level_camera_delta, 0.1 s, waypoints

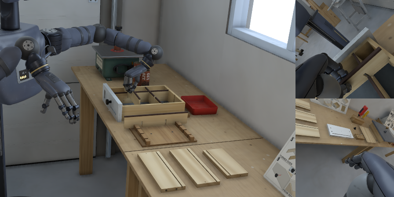R -237 523 1218, 0 100 0, 92 0 -39, 96, tips 15 -12 123, 21 106 124, 4 106 125, -13 107 122, -28 104 102. L -35 701 1991, -3 100 -9, 96 5 26, 0, tips 15 -39 124, 21 -53 125, 2 -53 125, -12 -52 121, -28 -49 109. Camera 799, 2 35 94, 100 -7 0

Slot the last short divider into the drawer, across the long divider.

R500500500 L500519501503501500500t505461477i498521489m503515491r501505498l500500500
